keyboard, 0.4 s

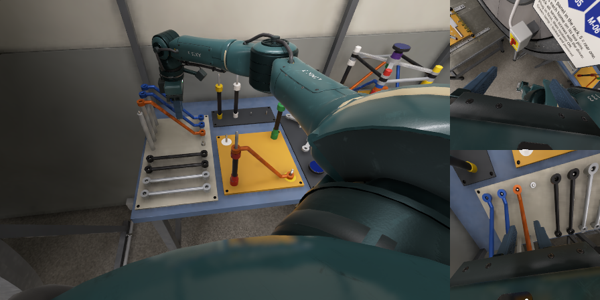R -151 432 563, -1 100 -2, 12 -2 -99, 36. L -291 35 -236, -35 84 41, 68 -8 73, 110. Base. Head -42 48. Camera 559, 0 74 67, 100 0 0

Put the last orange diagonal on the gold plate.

R> a2 f12
